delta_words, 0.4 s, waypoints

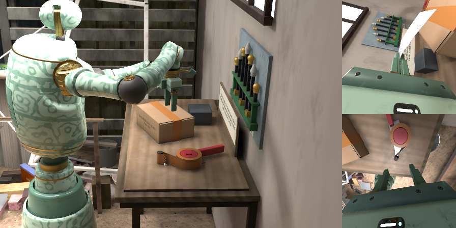R 11 610 1572, 0 100 0, 38 0 -92, 55. L -1 667 2126, 60 0 -80, 1 100 0, 0. Base. Camera 1693, 1 38 92, 100 -2 0

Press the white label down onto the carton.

R away 1 L away 1 close 1 B467417599
